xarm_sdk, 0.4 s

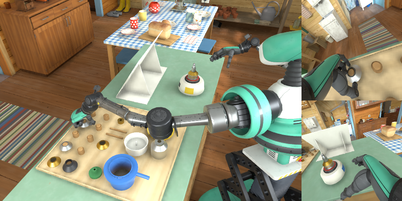R 612 -72 139, -28 71 -65, 92 39 4, 96, tips 15 -12 123, 21 106 124, 4 106 125, -13 107 122, -28 104 102. L 493 769 16, 7 -10 -99, -43 -90 6, 36, tips 15 -12 112, 15 -82 112, 6 -43 75, -10 -40 66, -21 -39 60. Base. Camera -422 748 858, 73 -27 -63, -35 -94 0
right.set_servo_cartesian([611.9, -72.0, 138.6, 176.9, -49.4, 115.4])
right.set_gripper_position(850)
right.move_thumb(15.0, -12.0, 123.1)
right.move_index(21.1, 105.7, 124.2)
right.move_middle(4.0, 106.2, 125.3)
right.move_ring(-12.5, 106.7, 121.6)
right.move_little(-28.1, 104.4, 102.2)
left.set_servo_cartesian([492.5, 768.8, 16.0, 176.3, -6.1, -25.0])
left.set_gripper_position(315)
left.move_thumb(15.0, -11.9, 111.5)
left.move_index(14.9, -81.5, 112.4)
left.move_middle(6.1, -43.4, 74.5)
left.move_ring(-10.0, -40.3, 65.8)
left.move_little(-20.9, -38.8, 59.6)
base.move(0.0, 0.0, 0.0)

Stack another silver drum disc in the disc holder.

right.set_servo_cartesian([611.9, -72.0, 138.8, 176.9, -49.4, 115.4])
right.move_thumb(14.9, -11.9, 123.1)
left.set_servo_cartesian([498.0, 767.7, 17.0, 176.3, -6.1, -25.0])
left.set_gripper_position(312)
left.move_thumb(15.0, -12.0, 111.6)
left.move_index(15.0, -81.4, 112.4)
left.move_middle(6.1, -43.4, 74.7)
left.move_ring(-10.0, -40.3, 65.5)
left.move_little(-20.7, -38.9, 59.2)
